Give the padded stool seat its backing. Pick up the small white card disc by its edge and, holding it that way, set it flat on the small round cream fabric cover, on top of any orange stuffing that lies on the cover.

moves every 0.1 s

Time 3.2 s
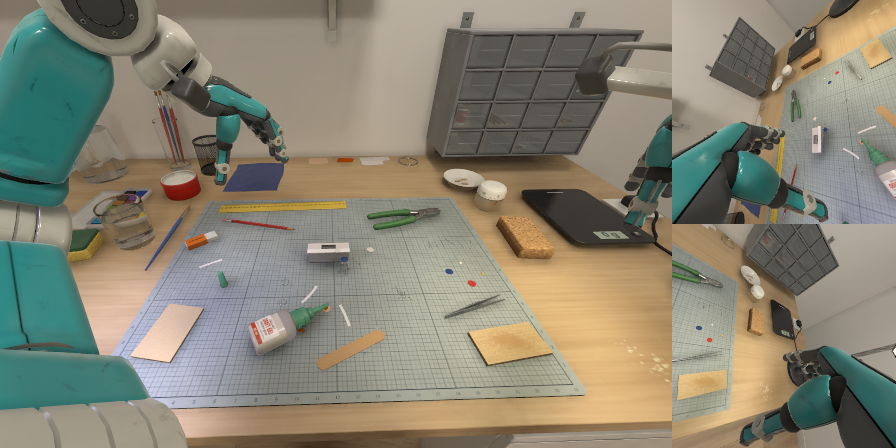C536 R560528297500600500569500572064t510492581i514569582m503570583r492570580l481569568e561513236 L478531321500600500431500428063t510508581i514431582m503430583r492430580l481431568e433533291

R500500498 L500499498
Lm500501500
Li499500500m500513499r500507501l500501501
Lt500500499i497500499m500529490r500528496l501516505
Li497500498m501536475r501542478l504536497
Lt500500498i497500498m502527471r502534465l505541479
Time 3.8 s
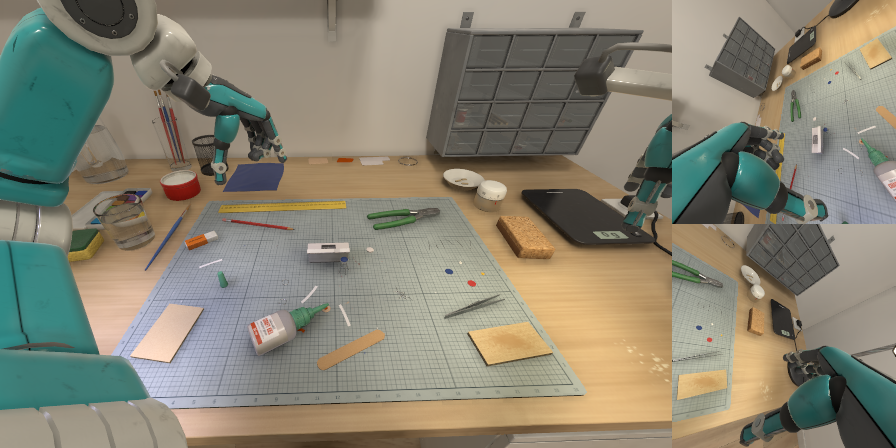C536 R560528297500600500569500572064t510492581i514569582m503570583r492570580l481569568e561514236 L478531321500600500431500428052t510507581i511431582m503459572r492458575l483449572e433533291

Lm501512479r501515469l503526470
Ll501507475
Lm500501496l500500490
Lm500500497r500500498l500499496
L503503501501499500500t500494497i500509494l500500498
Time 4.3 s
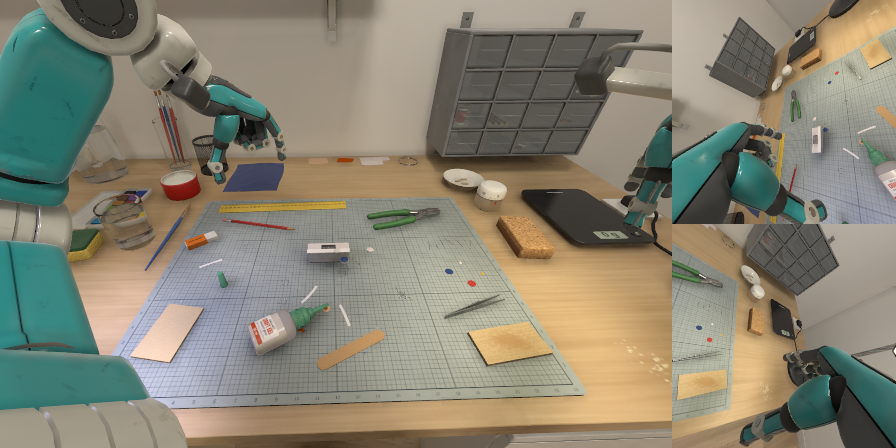C536 R560528297500600500569500572064t510492581i514569582m503570583r492570580l481569568e561514236 L478531321500600500431500428046t510507579i510431580m504471550r493473544l486475541e433533291

L507508505501498501500t500488493i500511493
L513516510501495501500t500489493i500510493
L519525516501493502500t500491495i501509497
L525532521502492502500t501490498i501509499
L528536524503490503500t500495500i500505500
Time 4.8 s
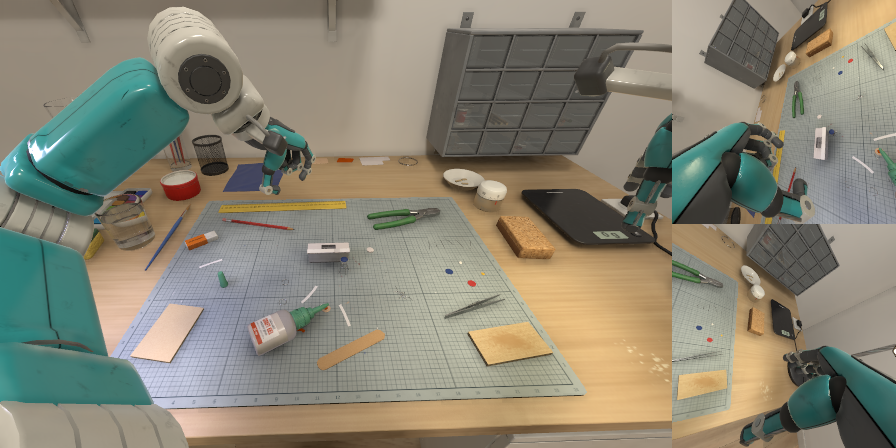C536 R560528297500600500569500572064t510492581i514569582m503570583r492570580l481569568e561514236 L488543329497600502440500420020t511491572i511449573m504471549r493473543l486475539e435533293

L529538526503489503500t500496500i500505500
Re499501501 L530538526502490503500e523489516
L530539526502490502500e529485517
L529538526503489502500t500499500e535482517
L530538526503489503500t500498500i500501500e545484518
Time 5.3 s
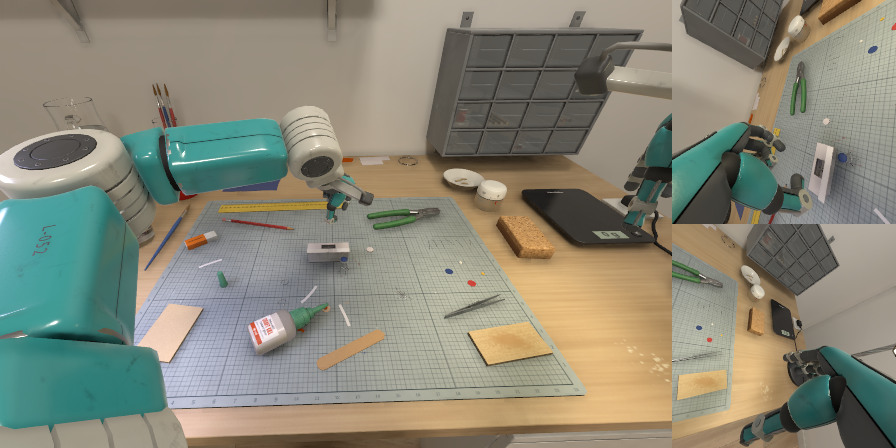C536 R560528297500600500569500572064t510492581i514569582m503570583r492570580l481569568e561514236 L503564344491599504456500410016t510488572i511452573m504471549r493473543l486475539e447528301

L529537526503489503500t500499500i500502500e553485516
L528537524503490503500t501494499i501506498m500500499r500500499l501500499e558491512
L525533523503491502500t500499500i500501500m500501500r501500500l501500500e558503509
L521529518502492502500i500498500m500501500
L515527512502493501500t500501500m500500501r500500501e541516501
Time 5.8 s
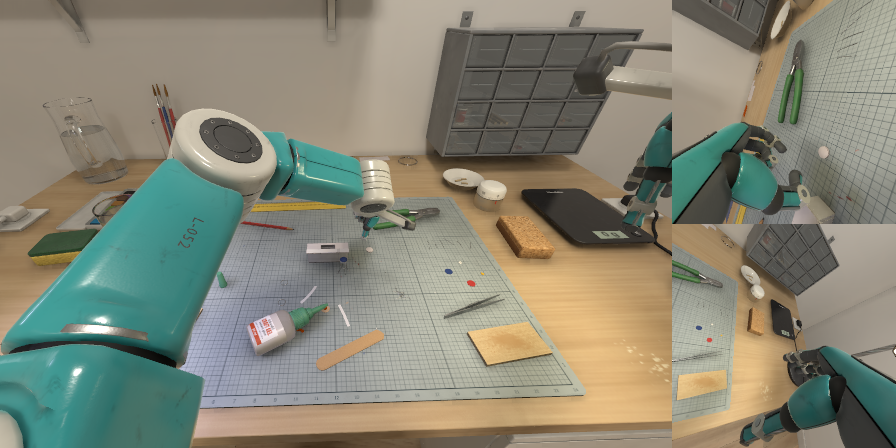C536 R559530297500600500569500572064t510492581i514569582m503570583r492570580l481569568e560515236 L515584356485599506472501404012t510485572i511454573m504472549r494474543l486475539e473527306

L509523506501495501500e535513498
L504516501501497501500e524507498
L501508499501498500500e514504498
L499502498e507503499
Le504502500
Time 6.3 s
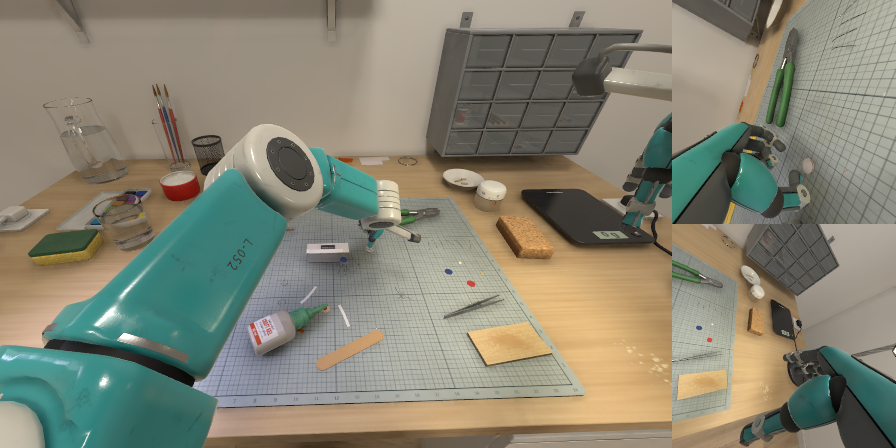C536 R559530297500600500569500572064t510492581i514569582m503570583r492570580l481569568e560515236 L517590357484599507476503403013t511485572i511453573m504471550r493474544l486475539e483530305

hold
hold
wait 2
L499499496
hold
hold
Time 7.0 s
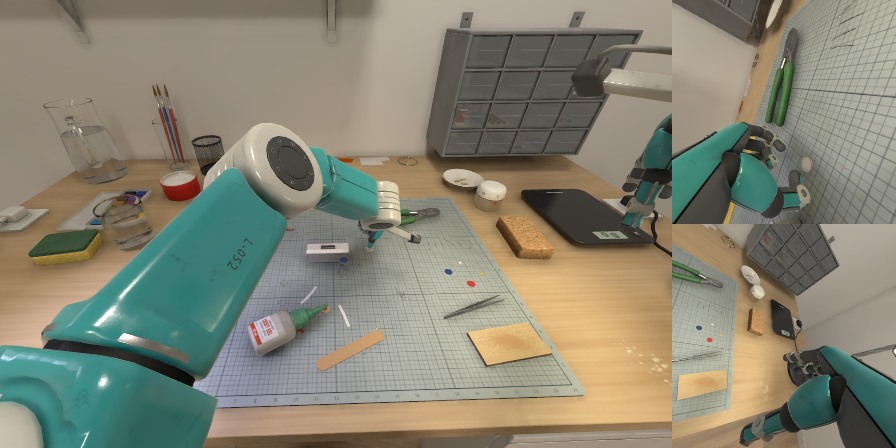C536 R559530297500600500569500572064t510492581i514569582m503570583r492570580l481569568e560515236 L517591357484599506476503403013t511485572i511453573m504471550r493474544l486475539e483530305

L499498497
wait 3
L499501497
L497503497
L496504497
L497502497501499500500
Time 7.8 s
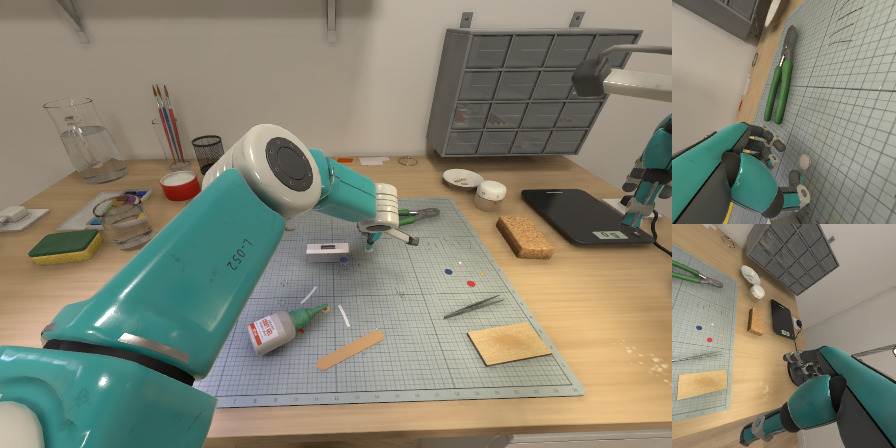C536 R559530297500600500569500572064t510492581i514569582m503570583r492570580l481569568e560515236 L516592357484598507476503403013t511485572i511453573m504471550r493474544l486475539e482530305

hold
hold
L499499498
hold
hold
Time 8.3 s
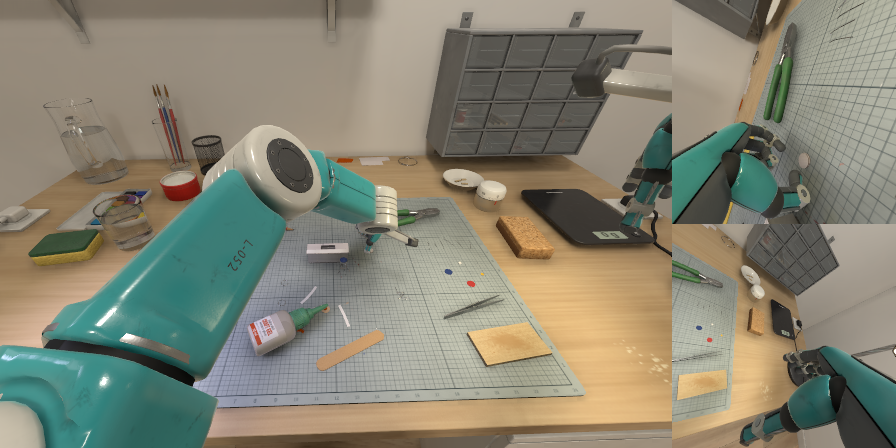C536 R559530297500600500569500572064t510492581i514569582m503570583r492570580l481569568e560515236 L516592357484598507477503403013t511485572i511453573m504471550r493474544l486475539e482530305

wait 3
L499499497
hold
hold
L499498497
R500502498e499503501 Le503502500
R500507498e499506501 L499498497e502503500
R500511498e500509501 Le500505500
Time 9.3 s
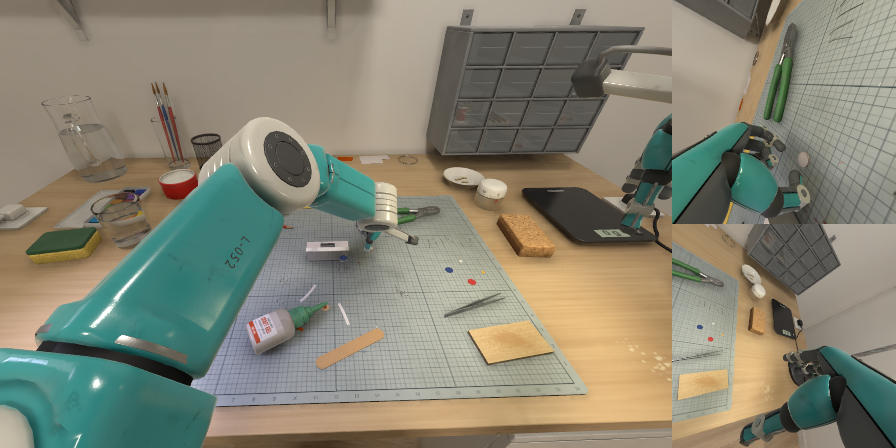C536 R560532298500600500569500573064t510492581i514569582m503570583r492570580l481569568e562516236 L516592357484598507478503403013t511485572i511453573m504471550r493474544l486475539e483530305

R500514498e500513501 Le498507501
R500517498e501516501 Le497509501
R500518498e501518502 Le497510501
R500517497e502517502 Le497510501
R499516497e501516502 Le498510500
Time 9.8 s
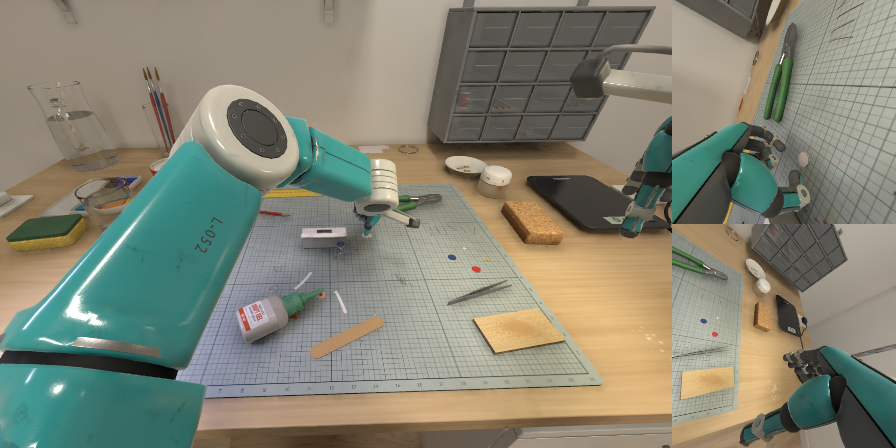C537 R556529299500600499569501572064t510492581i514569582m503570583r492570580l481569568e558511237 L512579358484598507477503403013t511485572i511453573m504471550r493474544l486475539e476520307

R499513498e501514502 Le499509500
R499510498e500511502 L499500498e501508501
Le501507501
hold
hold
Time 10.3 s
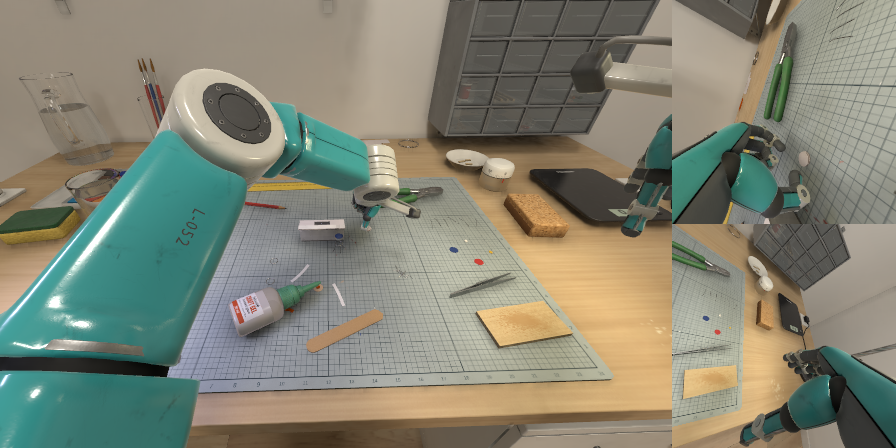C536 R557528297500600500569500573064t510492581i514569582m503570583r492570580l481569568e560511235 L513576357484598507477503403013t511485572i511453573m504471550r493474544l486475539e475519305

L500499498
R500501498
hold
hold
L500501498
L500504498
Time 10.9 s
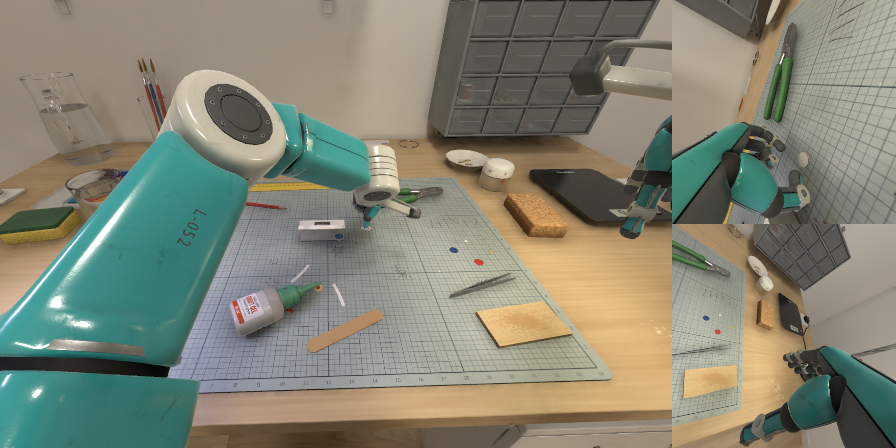C536 R557529297500600500569500573064t510492581i514569582m503570583r492570580l481569568e560511235 L513576357484598507477503403013t511485572i511453573m504471550r493474544l486475539e476519305

L500505499500501501500
L500505499
L501505498e503509502
L500504498e502510503
L499504498
